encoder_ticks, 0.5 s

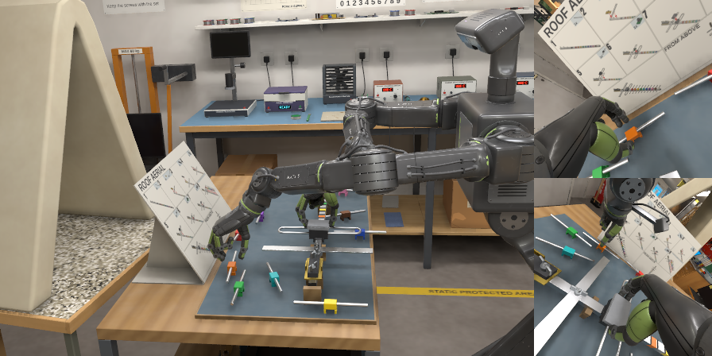R joints 90 10 -96 103 49 -88 96, 476 48 100, 4 -2 -100, 100 -1 4, 51, tips 16 12 124, 24 78 125, 7 78 125, -10 42 56, -22 42 51. L joints 93 25 -109 62 70 -48 54, 687 174 62, 0 -1 -100, -100 -6 0, 32, tips 15 -23 124, 24 -70 125, 6 -70 125, -10 -41 66, -21 -39 59. Torso joints 407. Base. Camera 378 1431 683, 15 -94 -31, -99 -14 -5
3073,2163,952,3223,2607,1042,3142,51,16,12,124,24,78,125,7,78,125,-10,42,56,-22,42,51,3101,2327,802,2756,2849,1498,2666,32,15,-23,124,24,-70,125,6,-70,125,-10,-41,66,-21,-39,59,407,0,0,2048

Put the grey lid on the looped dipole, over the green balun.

3053,2181,968,3211,2624,1073,3126,36,18,45,117,23,61,122,6,62,121,-11,43,56,-22,42,51,3102,2327,803,2756,2850,1498,2665,32,15,-23,124,24,-70,125,6,-70,125,-10,-41,66,-21,-39,59,407,0,0,2048
